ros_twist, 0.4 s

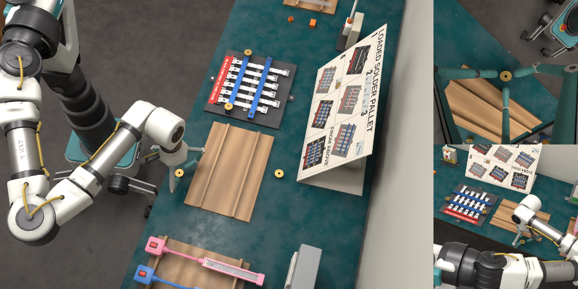R 431 -281 2, 0 0 -100, -7 100 0, 38, tips 0 -25 167, 22 13 167, -22 13 167. Base. Camera 674 -792 1253, -10 45 -89, 99 15 -4

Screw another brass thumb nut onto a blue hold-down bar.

twist: {linear: {x: 0.000, y: 0.001, z: -0.033}, angular: {x: 0.00, y: 0.00, z: 0.00}}
gripper: {position: 0.038}
thumb: {thumb_x: 0.000, thumb_y: 0.000, thumb_z: 0.000}
index: {index_x: 0.000, index_y: 0.000, index_z: 0.000}
middle: {middle_x: 0.000, middle_y: 0.000, middle_z: 0.000}
cmd_vel: {linear: {x: 0.000, y: 0.000}, angular: {z: 0.000}}
